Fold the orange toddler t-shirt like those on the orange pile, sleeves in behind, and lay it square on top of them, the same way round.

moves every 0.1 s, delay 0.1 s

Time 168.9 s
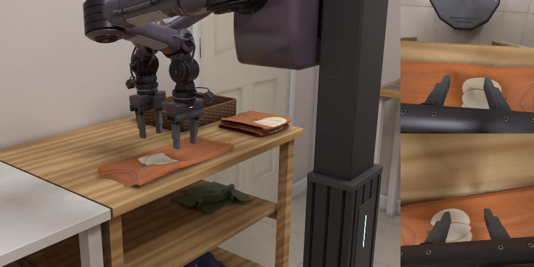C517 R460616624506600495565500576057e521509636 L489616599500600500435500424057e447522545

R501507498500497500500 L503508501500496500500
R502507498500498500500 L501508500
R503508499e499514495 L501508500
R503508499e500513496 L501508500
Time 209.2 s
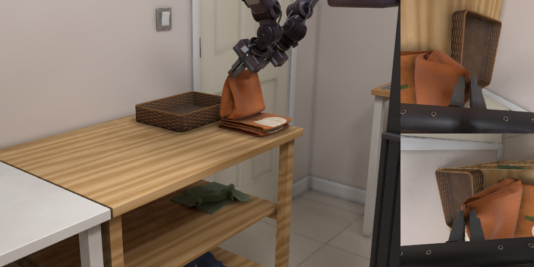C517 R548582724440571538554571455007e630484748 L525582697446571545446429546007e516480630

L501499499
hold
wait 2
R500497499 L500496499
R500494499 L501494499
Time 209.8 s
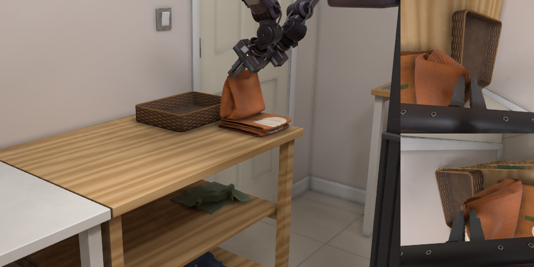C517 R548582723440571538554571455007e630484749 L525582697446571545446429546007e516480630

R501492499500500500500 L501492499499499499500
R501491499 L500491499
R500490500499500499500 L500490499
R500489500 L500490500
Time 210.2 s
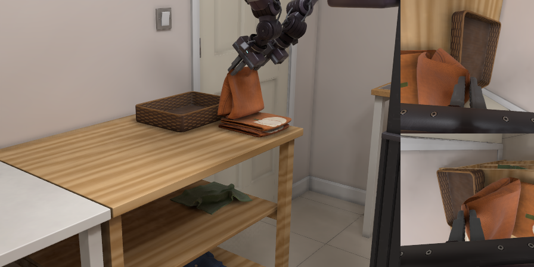C517 R548579723441571538555570454007e632483749 L525578697446572544445430546007e515479628

R499489500 L500489500499500499500
R499489500500500499500 L500488500
R499489501499500499500 L499489500
R499489501499500499500e501494501 L499490501499500499500e499491499
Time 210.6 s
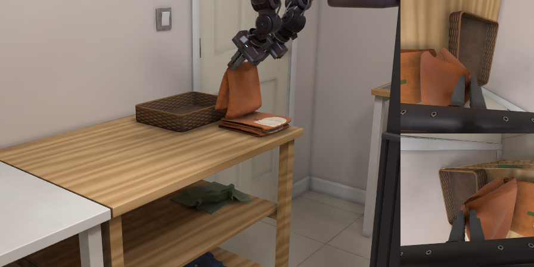C517 R547574724442572537556569454007e634482750 L525574697447573544444431547007e514477627

R498490501 L499491501
R498492500499500499500 L498491501
R498494501 L498493501499500499500
R497494502 L498494502
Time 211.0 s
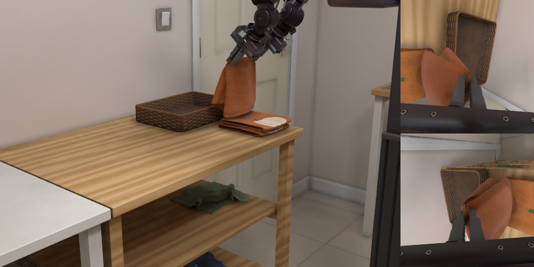C517 R547571725443574536557567453007e634480750 L524570698448574543443433547007e514474626

R496495503500500499500 L496495503
R495495504499500499500 L495496504500500499500
R494496504 L494496505
R494496505 L494496505499500499500
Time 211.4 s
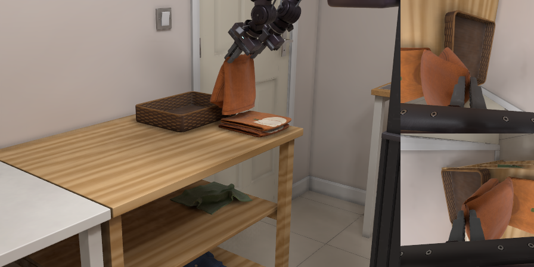C517 R544569727444575535558566452007e634480750 L522569700449575542442434548007e513472625

R493497505500500499500 L494497505
R493497506 L493498505
R493498506 L492498505500500500500
R494498505499500500500 L493498505
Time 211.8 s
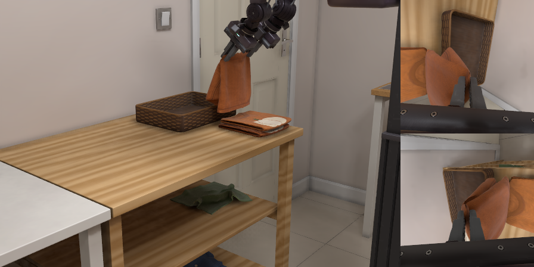C517 R541568730445576535559565452007e633479750 L518568703450576541442435549007e513472625

R494498505 L494498505e501496502
R495498505 L495498505500500500500
R496499504 L496498504
R496499503 L497499503
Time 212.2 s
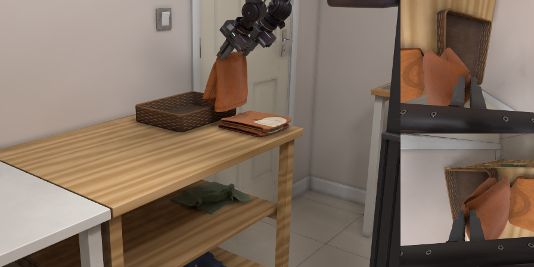C517 R538567732445576534559564451007e632479750 L515567705450576541441435549007e514471626

hold
hold
hold
hold
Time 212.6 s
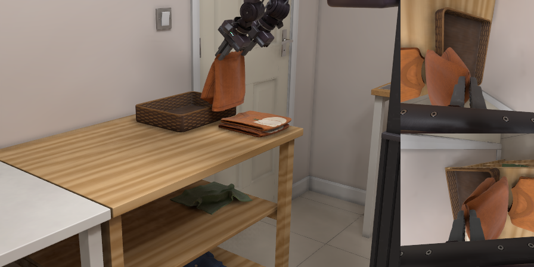C517 R537567733445576534559565451007e632479750 L515567706450576541441435549007e514471626

hold
hold
R501501499 L500501499
R501503499e496499499 L500503499
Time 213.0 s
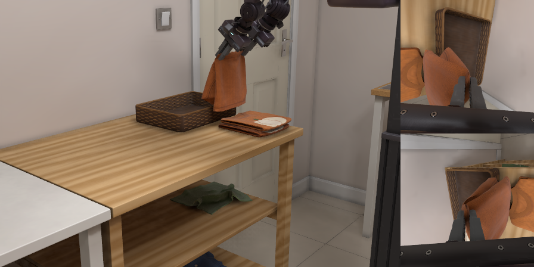C517 R537567733445576534559565451007e632479750 L515567706450576541441435549007e514471626

R501504499 L501504499
R500504498 L501504498
R501505498 L501505498
R502505498501500500500 L502505498
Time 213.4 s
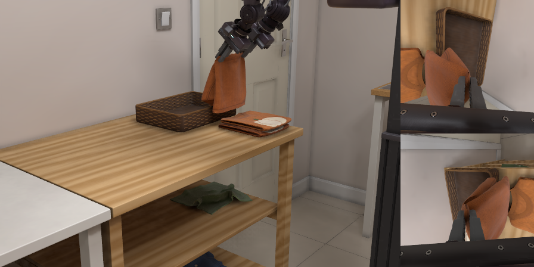C517 R537570733445576534559565451007e631480749 L515570706450576541441435549007e514472626

R502505498501500501500 L502505498
R502505498 L502505498501500501500
R503504498 L503505497
R504504496 L504504496
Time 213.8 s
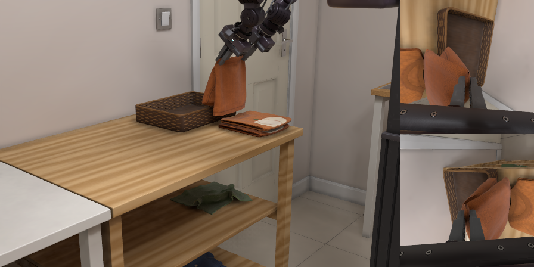C517 R538572733444575535558565451007e631481749 L515572706450576542442435548007e514474626

R506503494501500501500 L506503495
R507502493 L508502493501500501500
R509502492 L509502491
R510502490 L510502490e501501502
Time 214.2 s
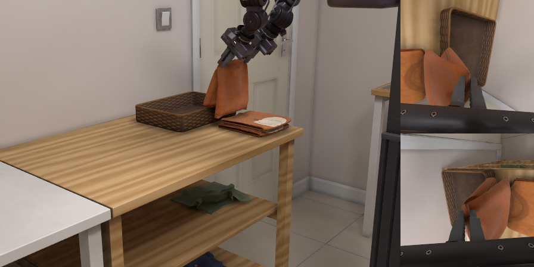C517 R540574730444575535558566452007e632482750 L518574704449575542442434548007e514476626

R510502490501500501500 L510502491
R509503491 L509502492501500501500
R509504492 L509504491
R508503492501500501500 L509503491
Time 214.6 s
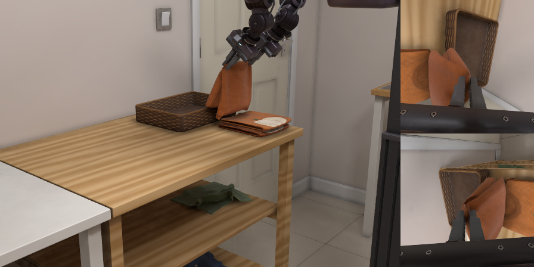C517 R544576727443574536557567452007e633483750 L522576700448574543443433547007e514477627

R508503492e498500499 L508503492
R509503493e498499499 L508504492501500501500
R508503493 L508504492
R507503493501500501500 L508503493
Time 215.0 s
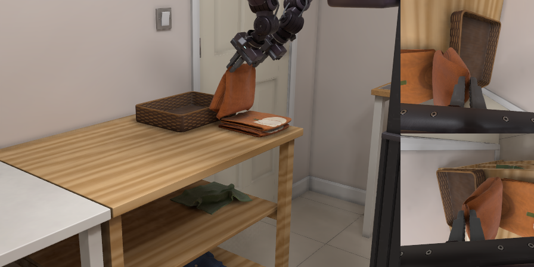C517 R548577724442573536557568453007e633483750 L525578697448573543444432547007e514479627

R507504493 L507503494
R506504493 L506504494500500501500
R505503494 L506503494
R505503495 L505503495501500501500
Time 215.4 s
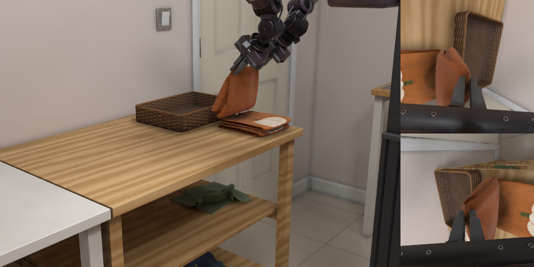C517 R550579721442573537556569453007e633485749 L528579695447573543444432547007e515481628

R505503495501500501500 L505503495
R504502495 L505503495
R504502496 L504502496
R503502497 L503501497
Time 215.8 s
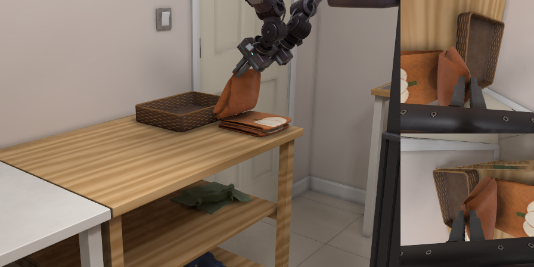C517 R552581720441572537555569454007e632485749 L530581693447572544445431546007e515483628

L502500498
R501499499
hold
hold
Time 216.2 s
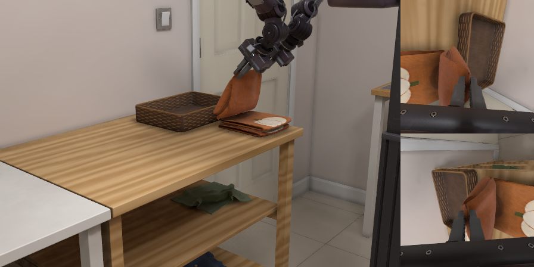C517 R553581719441572537555569454007e632485749 L530581693447572544445431547007e515484628

hold
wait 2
R502501498 L503500497e502497504
R504502496 L504502496501500501500e502500504
R505503495501500501500 L505503496
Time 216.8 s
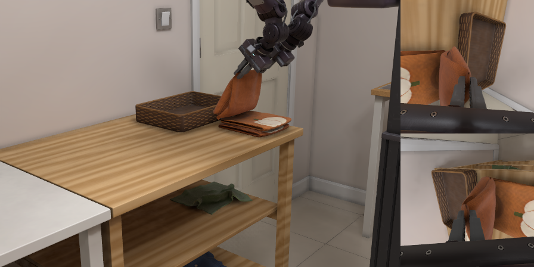C517 R553582719441572537555569454007e632485749 L531582692447572545445430546007e516484629

R506504495 L506504494
R506505494 L507505493
R507506493501500501500 L507506493501500501500
R508506492 L507506493
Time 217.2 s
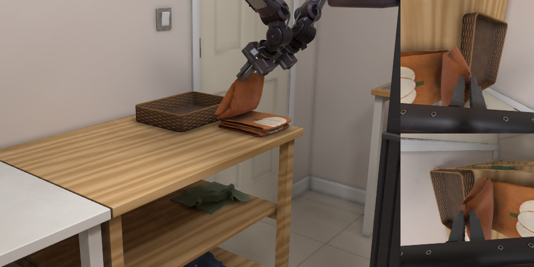C517 R556584717440571538554571455007e630486748 L534584690446571545446430546007e516487629

R508506493501500501500 L508506493501500501500
R508508493 L508507492501500501500
R508508492501500501500 L509508492501500501500
R508508492501500502500 L509508492501500501500
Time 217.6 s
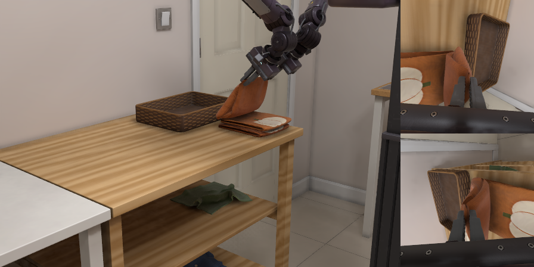C517 R559588714440569539554572456007e626486747 L537588687445570546446428545007e517491629

R508508492 L508508492501500501500
R508508493501500501500 L508508493501500502500
R508509493501500501500 L508509493501500502500
R507510492501500502500e496512496 L508509493501500501500e507507505
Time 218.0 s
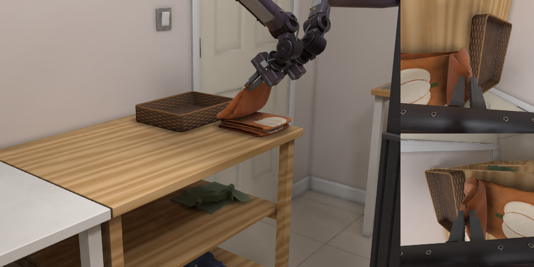C517 R563592711438568540552573456007e620487744 L540592684443568547448427544007e519497630

R507510492e509522499 L508509493501500501500e506506507
R508509493501500501500e516528500 L508508494502500501500
R507508495502500502500e517528499 L507508494501500501500
R507508496e513527496 L506508494501500502500
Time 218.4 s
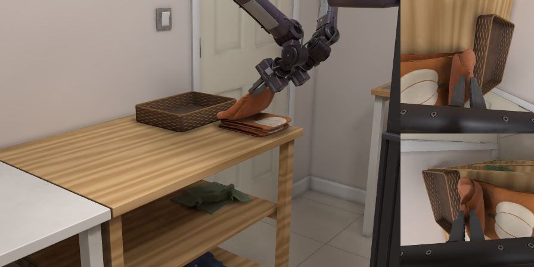C517 R566596708437566541551575457007e625498743 L543596682443566548449425543007e522500631

R506507495502500502500e509523495 L506508494
R504506495e506519494 L505507495501500501500
R504507495e505516494 L504507495501500501500
R504506496501500502500e503513494 L504506495501500501500
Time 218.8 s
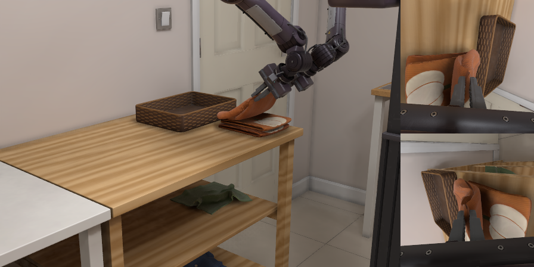C517 R568600707436565542550576458007e628507741 L545600680441565549451424542007e524504632

R504505496e502512495 L504505497501500501500
R503504496501500501500e503510496 L504504497501500501500
R502503497501500501500e503508497 L503503497
R502501498e503504498
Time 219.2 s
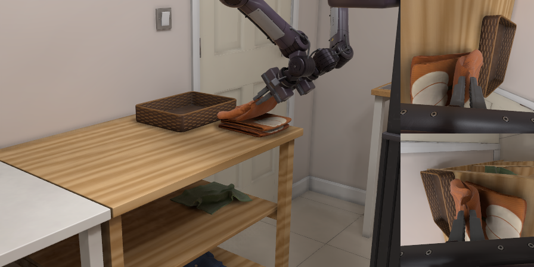C517 R569602706435563543548577459007e628511739 L547602679440563550452423541007e525506633

hold
L501500499
hold
hold
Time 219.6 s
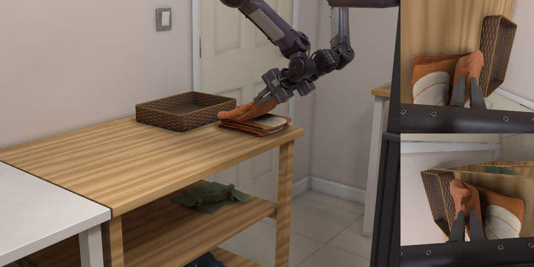C517 R569602706435563543548578459007e629511738 L547602679441563550452423541007e526506633

R502501498 L501501498
R503504497501500501500e503507497 L503503497501500501500
R504505496e504511495 L504505496
R505506495501500501500e505512494 L504506496501500501500
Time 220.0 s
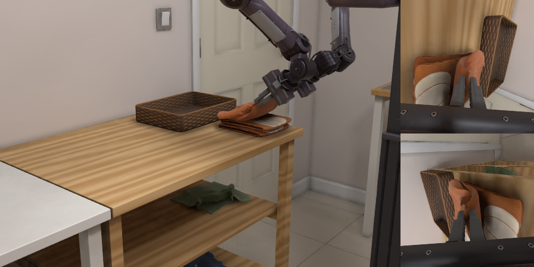C517 R570604705435562543548578460007e629514737 L547604678440562550452422540007e527508633

R505507495501500501500e504512493 L505507495501500501500
R505508495502500502500e504513492 L506507495501500501500
R505508495e504513492 L505508495501500502500
R505509495501500502500e504512492 L505509495502500502500
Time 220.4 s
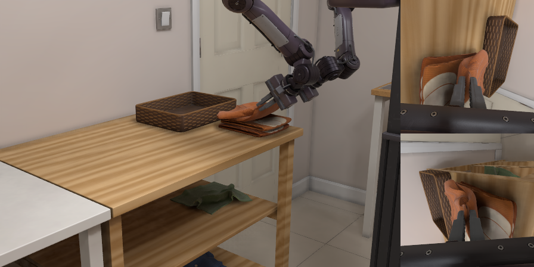C517 R572608703433560544546580461007e630520733 L549608677439561551454420539007e529511634

R505508495502500502500e504512491 L505509495
R505508495e504512491 L505508495501500501500
R505508495501500502500e505511492 L505508495501500502500
R505508495502500502500e506511492 L504508496502500502500
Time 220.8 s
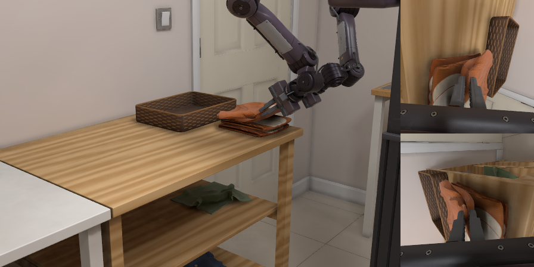C517 R574612702432558545544582463007e632525729 L551612675437558552456418537007e533515635

R504507496e506510492 L504507496
R503506496501500501500e507508494 L503506497501500501500
R503505496501500501500e507507495 L503506497501500501500
R503504497501500501500e507507495 L503505497501500501500
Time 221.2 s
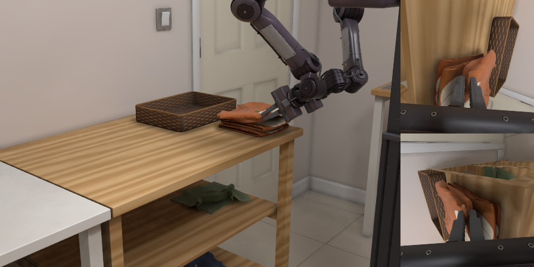C517 R575615701431556546543583464007e635530726 L553615674436556553457417536007e536517636

R502503498501500501500e507506496 L502503497501500501500
R502503498501500501500e507505497 L501502498
hold
L501500499
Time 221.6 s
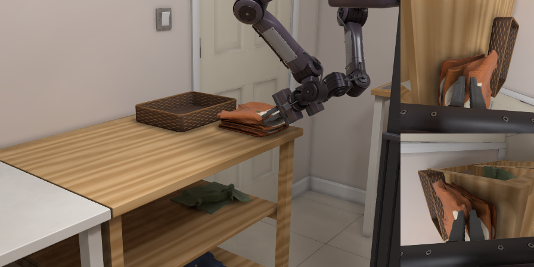C517 R576616700430554547542584465007e637532724 L553616673436555554458416535007e537518636

hold
hold
R501499499500500500514 L501499498500500501514
R501498498e506501501
L501499498
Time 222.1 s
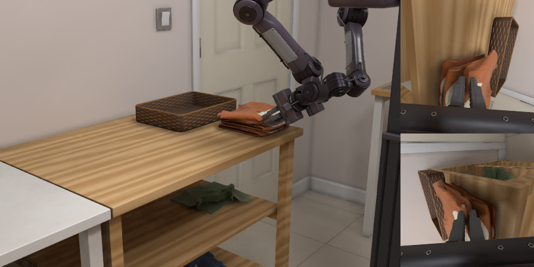C517 R576616700430555547542584465007e638532724 L553616673435555553458416535011e537519636

hold
hold
hold
hold
hold
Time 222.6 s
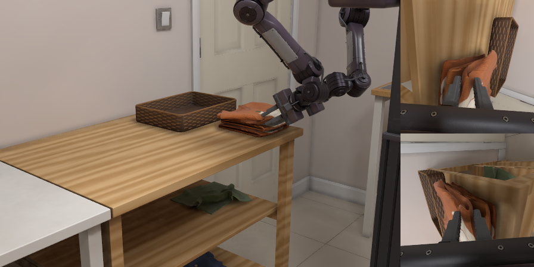C517 R576616700430554547542584465021e639532724 L553616673435555553458416535021e537519636

R502499498 L502499498
R504499496e507503498 L504499497
R505499494e510505497 L505499496
R505499494e509504497 L506499495
R505499494e508504497 L506499494
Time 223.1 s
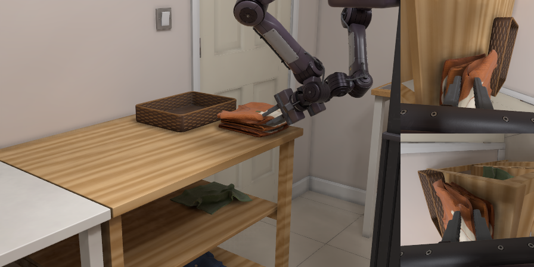C517 R577616698430555547542584465021e642534723 L555616672435554554458416535021e537520635

R506499494e508503497 L506499494
R506498494e508503497 L506499494
R506498494e508503497 L506498494
R507498493e506503497 L506498493
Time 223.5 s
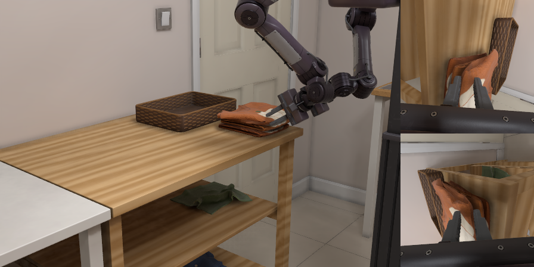C517 R580616696430555547542584465021e646536721 L558616670435555553458416535021e538522633

R507497493e506503497 L507497493
R507497494e510503497 L506497493
R506496495500500500503e514502498 L505496493500500499503
R507494495498500498500e514498503 L505494493498500497500
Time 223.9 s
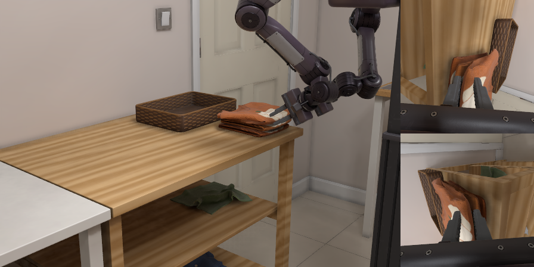C517 R583615694430555546542584465021e650537720 L560614667436555553458416535021e537523631

R508492495496500495506e513494509 L506492493496500495505
R508488495495500494500e515492511 L505489493495500494500
R507484495495500495500e518492511 L504485493495500494504
R507483496495500495500e520491510 L504483492495500495500
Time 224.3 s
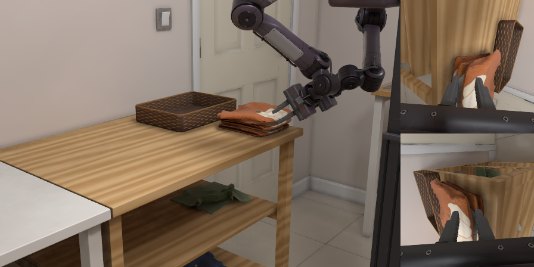C517 R586610692435562543548578460027e657535724 L563610665440563550452422540029e531521626

R506483497495500494508e520491509 L503483493495500495506
R505483499495500493500e520490509 L501483494495500494500
R503484500494500493505e519488510 L499484496495500493506
R502485501494500494500 L499485496494500493500
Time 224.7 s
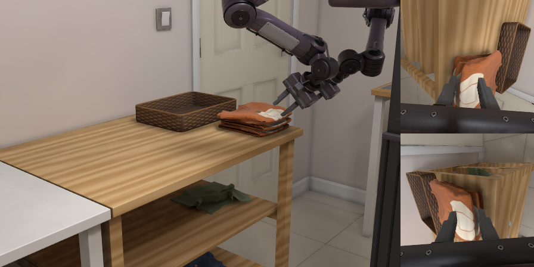C517 R588603692441572537556569454040e666530728 L563603662447572544445431546040e524518616

R502485502494500493506 L499485497494500493505
R502484502494500493500 L498485497494500493500
R502484502494500494504 L497485497494500493505
R501485502495500494500 L497485498495500494500
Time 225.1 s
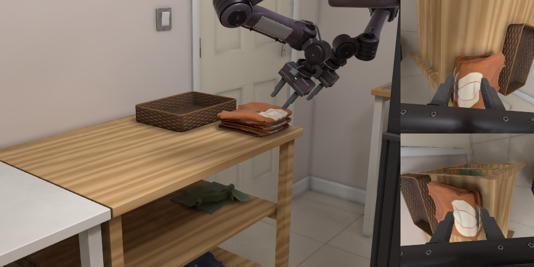C517 R589596693449581530562558448050e671523734 L562596661455581537438442552051e521520601

R501486503495500494504 L498485499496500494503
R501487503495500495500 L499486501496500495500
R501488502495499495504 L497487501496500496504
R499488499496499496500 L496487501497500496500
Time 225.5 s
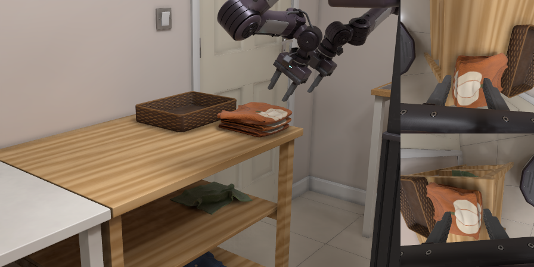C517 R588590695457587524567549444058e683519732 L561591661463588531433452557058e532531583

R501490502497500496500e521513475 L495488500498500496500e545526469
R499491503497499497500e517519469 L495490500498499497500e548523475
R501493505498499497500e513522464 L494492499498499498500e547519483
R502496504499500498500e507516474 L495495498498499499500e530511491
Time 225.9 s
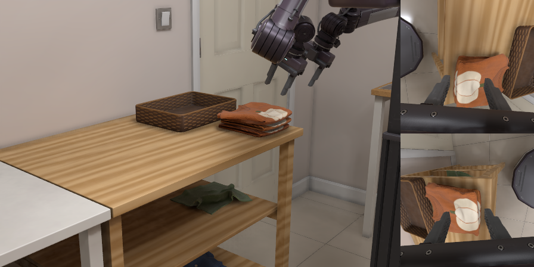C517 R588586696462590519570542442058e691526720 L559586661469591527430459558058e554541572

L498498498499499500503
L500499500500500501500
hold
R500499500
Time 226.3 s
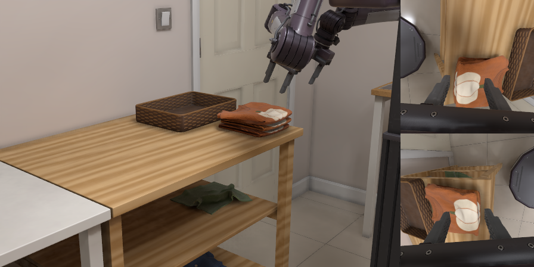C517 R589586697463591519570541442058e692527718 L558585661469591526430460559058e556542571

hold
hold
hold
hold
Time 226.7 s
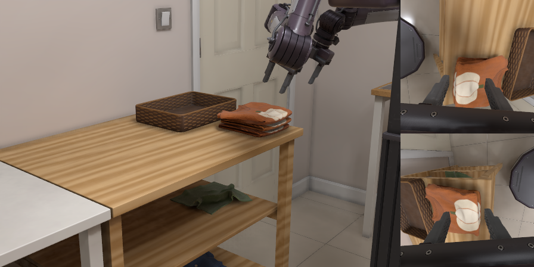C517 R589585697463591519570541442058e692527718 L558585661469591526430459559061e556542571

R500500499
hold
hold
hold
R501501499
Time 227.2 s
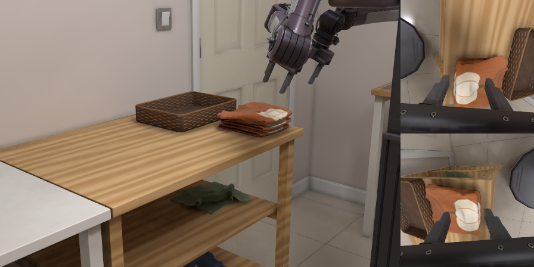C517 R589585697463591519570541442058e692527718 L558585661469591526430459559061e556542571

hold
hold
hold
R499501500499502500500 L498501500501498498500
